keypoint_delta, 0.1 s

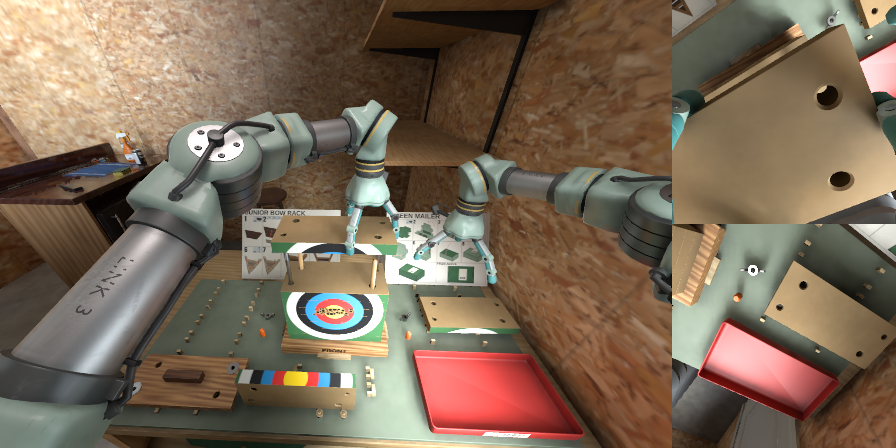R 324 411 474, 2 100 -3, 100 -2 -1, 142, tips 0 -101 134, 88 51 134, -87 50 134. L 68 307 451, 0 100 0, 100 0 -4, 131, tips 0 74 148, 65 -35 148, -65 -35 148. Base. Camera 714, 0 53 85, 100 0 0

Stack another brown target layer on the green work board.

R470453489497498503497501501t500500500i500500500m500500500 L480496501483501501513499500t500485503i454514500m546514500 B500500500
